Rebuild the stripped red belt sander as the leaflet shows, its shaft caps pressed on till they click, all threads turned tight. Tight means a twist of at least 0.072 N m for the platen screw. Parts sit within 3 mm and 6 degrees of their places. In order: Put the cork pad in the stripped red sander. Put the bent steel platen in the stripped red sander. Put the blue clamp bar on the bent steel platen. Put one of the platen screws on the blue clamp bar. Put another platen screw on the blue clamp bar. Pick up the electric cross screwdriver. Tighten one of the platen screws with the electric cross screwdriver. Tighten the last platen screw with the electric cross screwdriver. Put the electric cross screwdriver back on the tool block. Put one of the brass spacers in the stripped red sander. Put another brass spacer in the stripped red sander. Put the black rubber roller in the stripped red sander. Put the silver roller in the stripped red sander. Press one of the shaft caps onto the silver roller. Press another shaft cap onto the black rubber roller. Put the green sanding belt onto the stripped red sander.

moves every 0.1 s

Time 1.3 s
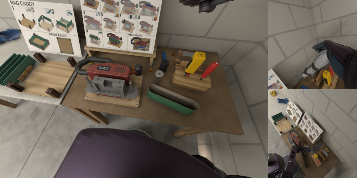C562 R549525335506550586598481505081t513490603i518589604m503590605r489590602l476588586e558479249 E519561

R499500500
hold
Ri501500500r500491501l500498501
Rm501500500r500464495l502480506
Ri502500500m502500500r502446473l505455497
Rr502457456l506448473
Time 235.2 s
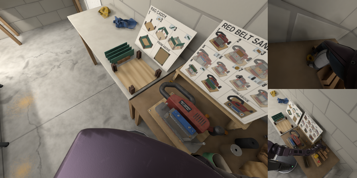C562 R687656257504599514596500472009t513524604i513555604m505536559r492533553l482533548e610586223 E519561

Rt504533484i506469484r500500498
Rt503529487i505472487m500500497r500500498l500500498
Rt503524491i504477491r500500498l500500498
Rt502519494i503482494m500500497r500500498
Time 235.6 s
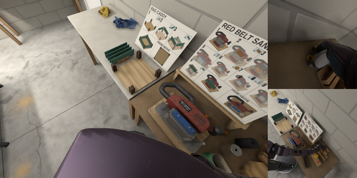C562 R687656257504599514596500472010t513524604i513555604m505537556r492533551l482534546e610586223 E519561

R498498500t501514496i502487496r500500498l500500498
R498492500t501511497i502489497r500501498
R499484500t500509498i501492498m500501499l500501498
R499478500t501511497i502490498r500501499
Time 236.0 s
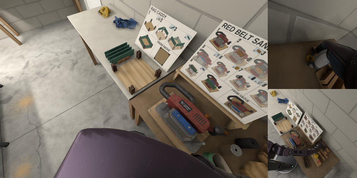C562 R687653257505599515596500471011t513523604i513556605m505537554r492534548l482534544e610584221 E519561

R498478500t501516495i502485496r500501499
R498485500t502519494i503482494
Rr500501499
Rt502517495i503483495
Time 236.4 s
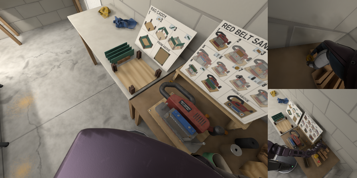C562 R687647257505599514596500472011t512524604i514556605m505537553r492535547l482535543e612580217 E519561

Ri502484495r499501499
R498497500t501516495
R495489501500495500500t502515496i501485496
R491479503500489500500t502514496i501486496
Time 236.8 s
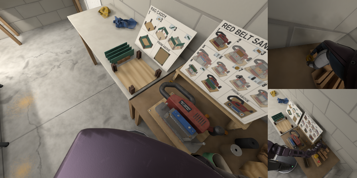C562 R687646257504599515597500474011t512524604i514556605m505537553r491536547l482535543e612579215 E519561

R488471504500484500500t502513496i501487496
R486466504500481500500t501511498i501489497
R484464505500480500500t501508498i501492498
R484464506500480500500t500507498i500494498r500500501
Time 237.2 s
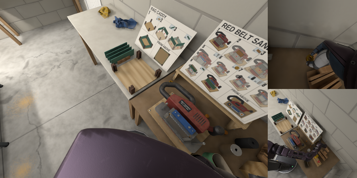C562 R682633259501599515600499499011t513523605i513556605m505537553r491536547l482535543e615562207 E519561

R484464506500479500500t500505499i500495499m500500501l500500501
R484464506500480500500t500504499i500496499m500500502r500499502l500500502e500447502
R484464505500480501500t500507498i501492498e496454501
R484464505500480501500t501509498i502490498e494459501
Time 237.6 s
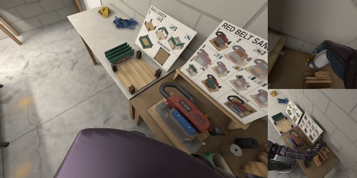C562 R675619261497599514596499527012t513523604i512557605m505537555r491535549l481535544e615540206 E519561

R484464505500480500500t501510498m500500499r500501499l501500499e492465498
R485465505500481500500t501513497i502487497
R487470505500483500500t501512497i502488496
R489476504501486500500t500509498i501491497m500500499r500501499
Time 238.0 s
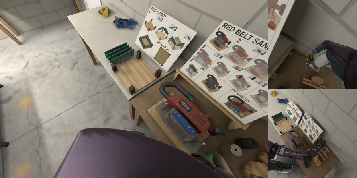C562 R670605263494599513586499552011t513523604i513556605m506537554r491536548l482535543e612529203 E519561

R493487503501492500500t500506498i501493498r500500499
Rt500506499i500494499m500500501r500500501
Rt501510498i501491498m500500501r500500501
R499499501t501513496i501487496r500501500
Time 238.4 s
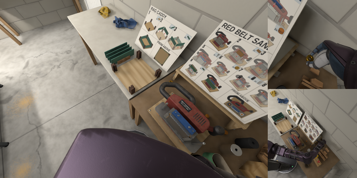C562 R668602264493599513582498558012t512523605i513556605m506537554r491536548l482535543e611529201 E519561

Rt501510497i502490497m500500499r500500499
Rt500507498i501492498 B500506496
Ri501493499 B499517488
Rt501511497i501489497 B499530479
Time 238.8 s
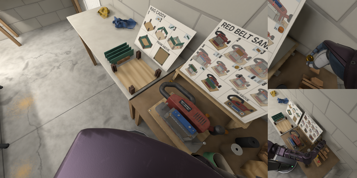C562 R668602264492599513582499558012t512523604i513556605m506537553r492536548l482535543e609529201 E519561

Rt501513496i502487496 B499542472
Rt501511498i502489497 B499551466
Rt501509498i502491498 B498559460
Rm500501500 B499564456
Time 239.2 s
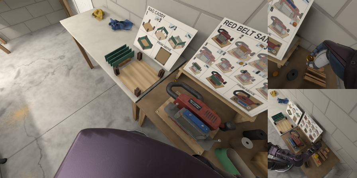C562 R668601264493599513582498558011t512523604i513556605m506537553r492536548l482535543e610528201 E519561

Ri501492498 B499566454
Rt501508498i501493498 B499566455
Rt501507498 B499565456
Rt501506499m500499501r500500501 B499561459
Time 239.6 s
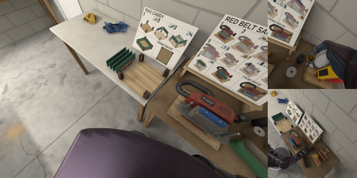C562 R668601264493599513582498557012t512523604i513556605m506538553r492536548l482535543e611529201 E519561

Rt501509498i501491498l500500501 B499553464
Rt501513497i501488497 B499544469
Rt501515496i501486496r500500499l500501500 B499532477
Rm500501499l500500499 B499521485
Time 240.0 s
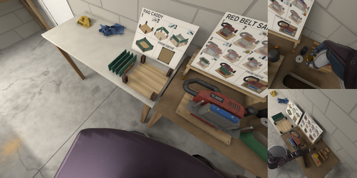C562 R669601263493599513582498557011t512523604i513556605m506537554r492536548l482535544e612530201 E519561

Rt501511497i501489497 B500510493
Rt501509498i502491498 B502508494
Rt501507498i501493498 B505517487
Rt501505499i501494499m500499501r500500501l500500501 B509530476
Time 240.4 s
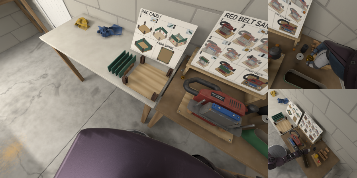C562 R668603264492599514582499557012t512523604i513556605m506538553r492536547l482535543e609529202 E519561

Ri500495499m500499502l501500502 B513542466
Rt500506499i501494499m500499503r500499502 B515551459
Rt500505499i501494499l501499502 B518558453
Rt500504499i501495499m500500502r500499502 B519561450
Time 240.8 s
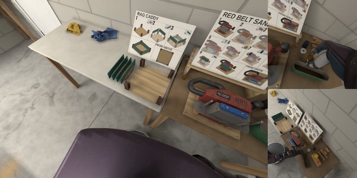C562 R668601264493599513582498558012t513523605i513556606m506537556r492535549l482534545e611528201 E519561

Ri501496499m500500502 B520563449
Rt500503499i500497499m500500502r500500502l500500501 B519560451
Rm500500502l500500502 B518556455
Rt500507499i500493499l500500501 B516549460
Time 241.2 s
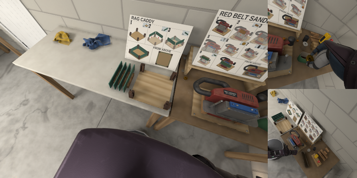C562 R669601263493599513582498557012t513522604i513557605m506537558r492535551l482534546e611529201 E519561

Rt501512497i502489497m500500499r500500499l500500499 B512539468
Rt502517495i503483495m500500498r500500498 B508528476
Rt501513497i502486496m500500497l500500498 B504515487
Rt501510498i501490497r500500498l500501498
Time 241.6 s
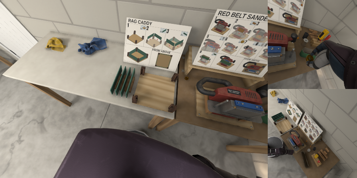C562 R669601263493599513582498557011t513523604i513556605m506537556r492535550l482534545e612530200 E519561

Rt501508498i501491497m500500498r500500498
Rt500507498i501493498m500501498r500501498
Rt500505499i501495499m500501500r500501500
Rt500508498i501494498m500500501l501500501
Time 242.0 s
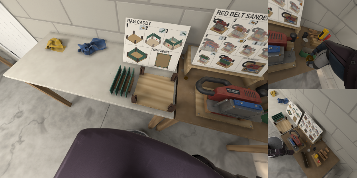C562 R668602264492599513582498557012t512522605i513556605m506537554r492535548l482535544e610529201 E519561

Rt501512497i501490497m500500501l501500500
Rm500500499r500500499l500500499
Rt502516496i502486496
Rt502517495i503484495
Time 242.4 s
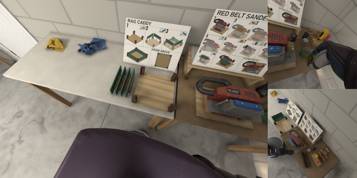C562 R668602264493599513582498557011t512523604i513556605m506537554r492536548l482535543e611529201 E519561

Rm500500499
Rr499501499 E498499
E485495
E460487
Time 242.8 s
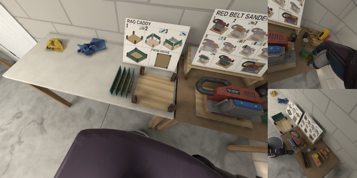C561 R668602266492599513581498559011t512524604i514556605m506537553r491536547l482535543e611529202 E518561

E428477
E395467
E369458
E350452
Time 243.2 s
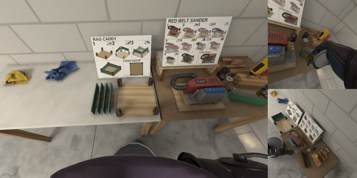C555 R645604322488599510554498584011t512524604i514556605m506537553r491536547l482535543e615531242 E497554

E342449
E346450
E360455
E384463
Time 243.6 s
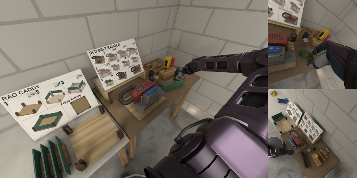C543 R560608388485599500492498600011t512524604i514556605m506537553r491536547l482535543e585535307 E459542

E415473
E450484
hold
hold
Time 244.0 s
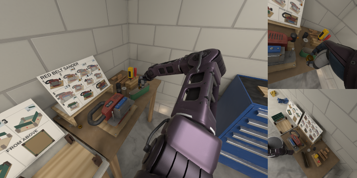C537 R512610398485599496464498593011t512524604i514556605m506537553r491536547l482535543e559537327 E443537

hold
hold
hold
hold
R484504499500496500500
